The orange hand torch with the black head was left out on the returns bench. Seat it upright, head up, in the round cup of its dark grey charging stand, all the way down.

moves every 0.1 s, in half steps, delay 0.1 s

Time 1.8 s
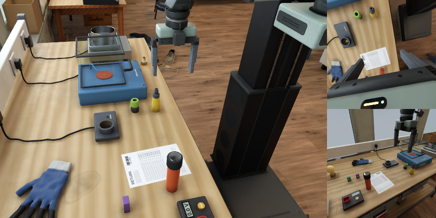C537 R512605437500600500597500524110e535538445

hold
R504500486498508501500
R507500465494520502500
R508498440490534504500
R511498421485546505500
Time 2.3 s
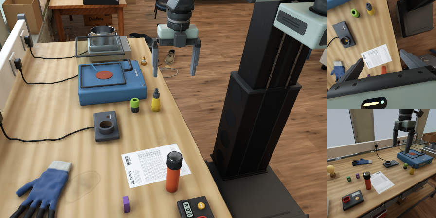C537 R513605431499600497599501513110e537538443

R513496409484552506500
R515496407484554506500
R517494406483556504500
R515494407483556504500
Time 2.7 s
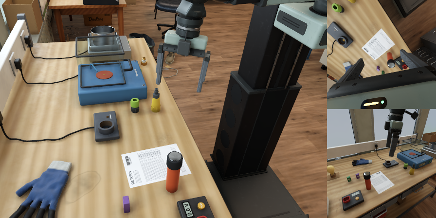C537 R516604412492599488596505474110e543538433

R513492409484554506500
R513490409482552507500
R513490417484548506500
R509492431485542505500
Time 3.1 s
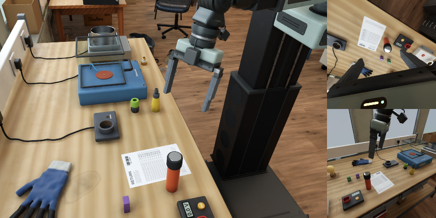C537 R519602392481597482578504437110e551538420

R507494447489532502500
R505494464491522502500
R503496479494512502500
R502498490
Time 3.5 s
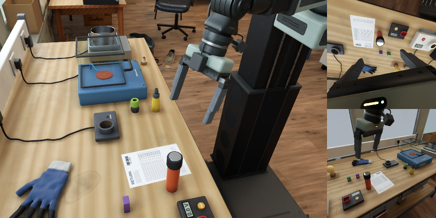C537 R521601382475595481562500421110e556538411

hold
hold
hold
R500502500
R500512500e500512500
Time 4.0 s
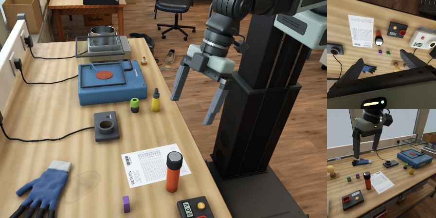C537 R521601381475595480561500421110e557538410

R500524500e500524500
R500534500e500534500
R500544500e497540497
R500554500e495544497
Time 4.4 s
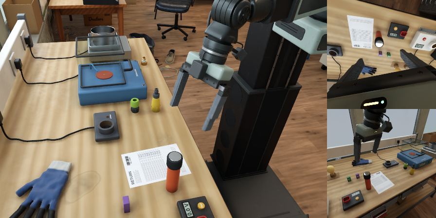C537 R521607381475595480562500421110e557542410

R500558500e492544494
R500558500e495544497
R500554500e499544498
R500552500e500544500
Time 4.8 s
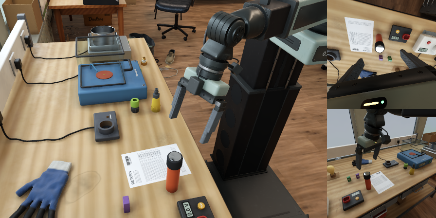C537 R521617381476595481562500421110e556552409

R500554500e499544498
R500554500e499544498
R500554500e499544498
R500556500e499544498
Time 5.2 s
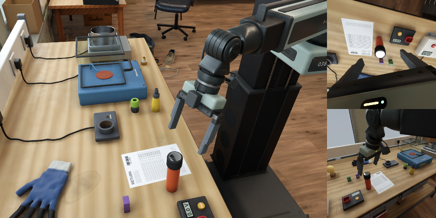C537 R521627381476595481562500421110e556562410

R500556500e499544498
R500554500e499544498
R500552500e500544500
R500554500e499544498
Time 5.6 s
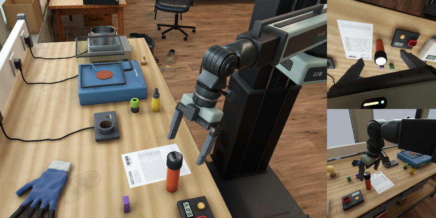C537 R521637381476595481562500421110e556572410

R500554500e499544498
R500550500e501544502
R500540500e507542505
R500528500e505530503
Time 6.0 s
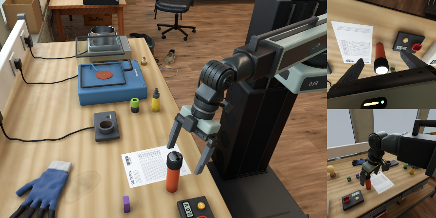C537 R521647381475595480562500421110e556582410

hold
hold
hold
hold
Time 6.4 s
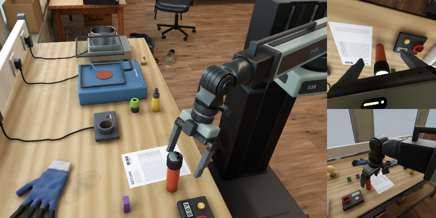C537 R521649381475595480562500421110e557586410

R489500494500500500481
R478500487500500500463
R471500485
R471500485500500500460
R477500486500500500478
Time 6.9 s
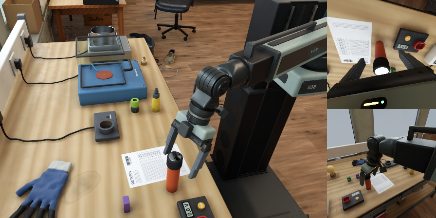C537 R517649379475595480562500421086e553586408

R484500490
hold
R499498498
R499498498500500500460
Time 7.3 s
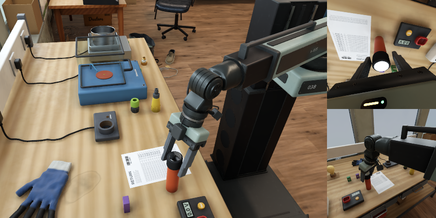C537 R513649377475595480562500421064e549586406

R500500500500500500460
R500500500500500500490
R500500500500500500490
R500500500500500500490
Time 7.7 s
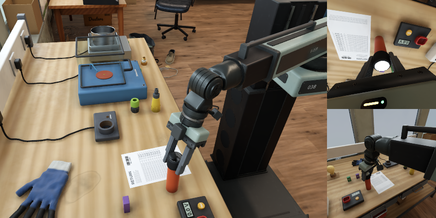C537 R513649377475595480562500421045e549586406

hold
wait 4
R500496500
R500482500e500482497
R500464500e500466497
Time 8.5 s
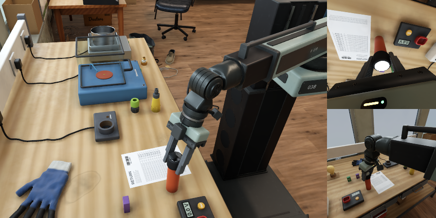C537 R513649377475595480561500421045e549586406

R500452500e503456500
R500444500e505456503
R500442500e508456503
R500444500e504456502
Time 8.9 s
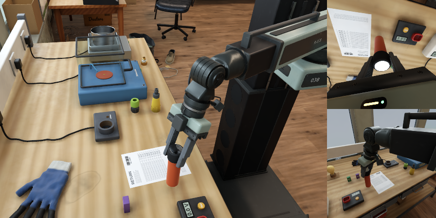C537 R513640377474594480562500421045e550577406

R500456500e496456495
R500474500e495472494
hold
hold
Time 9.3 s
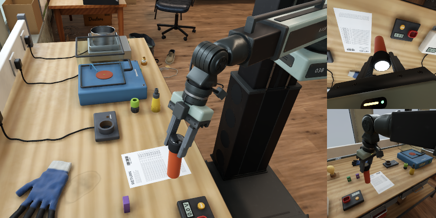C537 R513632377475595480562500421045e549568406

hold
hold
R483498517500504500500
R463498537500508500500
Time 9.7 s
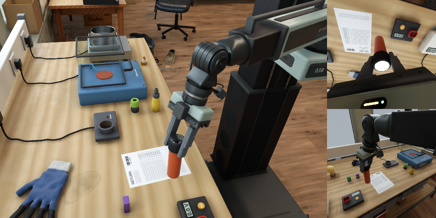C537 R512632377475595480561500421045e549568406

R445500556500512500500
R431500570501514502500
R425500576501514502500
R424500577500516500500
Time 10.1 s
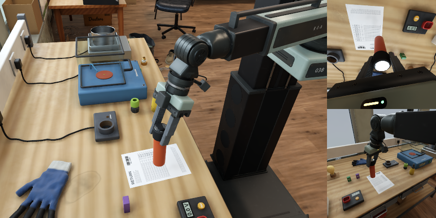C537 R500632390473595483554500416045e540568414

R427500574500516500500
R428500576501516502500
R428500576501516502500
R427500574501516502500
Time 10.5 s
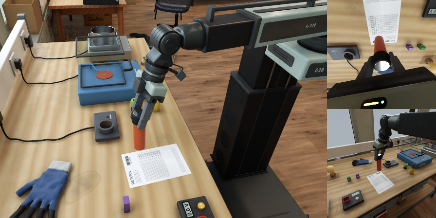C537 R483632407472595486544499410045e526568425

R427500574501516502500
R425500576501516502500
R427500574501514502500
R428500573501514502500
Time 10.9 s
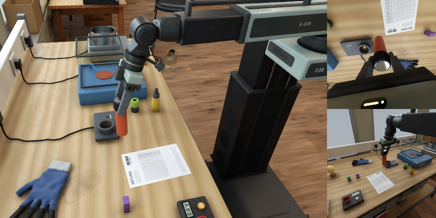C537 R465632425470595490532500405045e509568439

R437498565498514501500
R450498552498512501500
R463500537501508502500
R476500524501506502500
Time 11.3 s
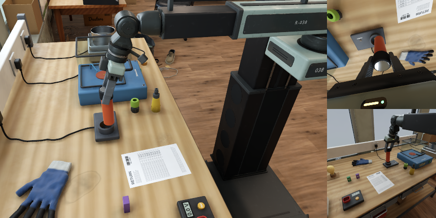C537 R454632436469595492524499403045e500568447

R489498512
R497498505
hold
hold
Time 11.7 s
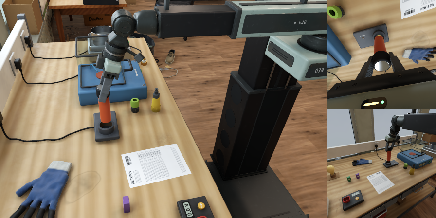C537 R452632439468595493522500402045e497568449

R500498497
R499498496
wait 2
R500500500
hold
R500502500
R500510500e500512500
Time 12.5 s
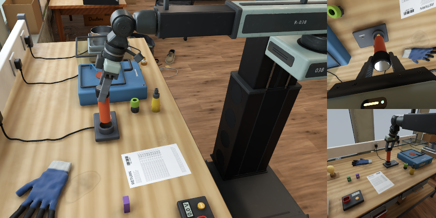C537 R452632438469595493522500402045e497568449

R500526500e500528500
R500542500e497538500
R500548500e497544500
R500544500e500544500
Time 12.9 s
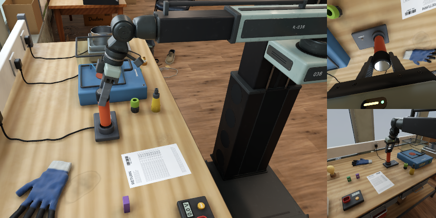C537 R452637438469595493522500402045e497573449

R502534499e501534502
hold
R503504500
hold
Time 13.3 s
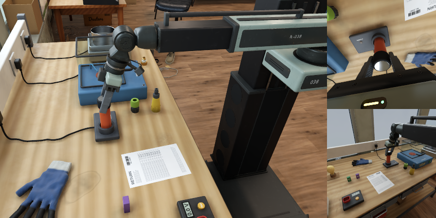C537 R452643438468594492522500402045e497580449

hold
R499504498502500499528
hold
hold
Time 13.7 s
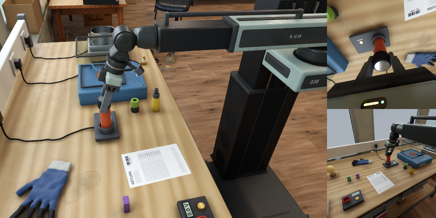C537 R452643438468594492522500402045e497580449

hold
R506500500500500500537
R527500506
R550500512
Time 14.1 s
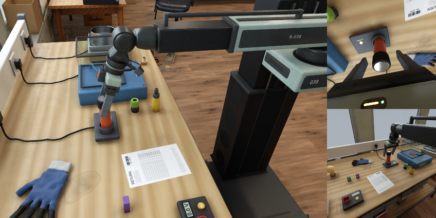C537 R452644438469595493522500402103e497581449

R580498518
R595498521
R589500520
R575500517
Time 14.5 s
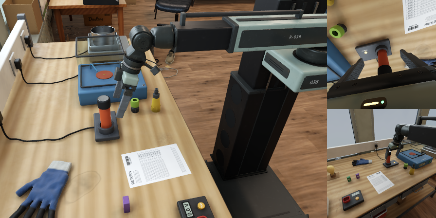C537 R467644442468594493522500402110e513580452

R553502512
R535500507
R520500504
hold
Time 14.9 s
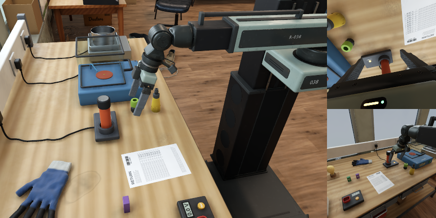C537 R481644445468594493522500402110e526581455

hold
hold
hold
hold
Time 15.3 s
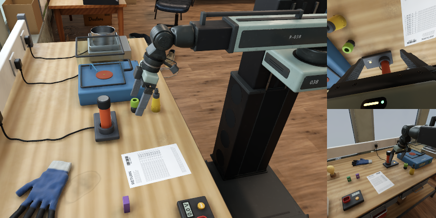C537 R481644445468595493522500402110e526581455

hold
hold
hold
hold
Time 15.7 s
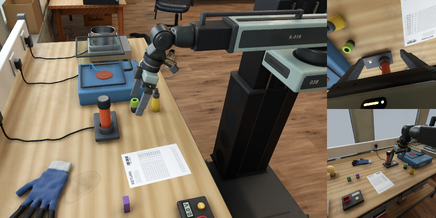C537 R481644445468595493522500402110e526581455

hold
hold
hold
hold
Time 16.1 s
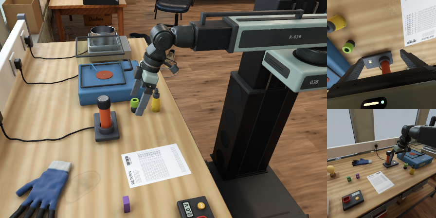C537 R481644445468595493522500402110e526581455

hold
hold
hold
hold
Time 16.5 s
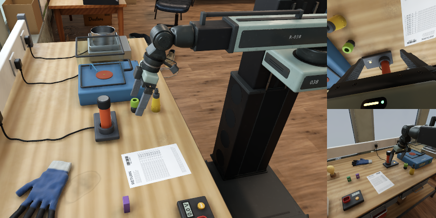C537 R481644445468595493522500402110e526581455

done
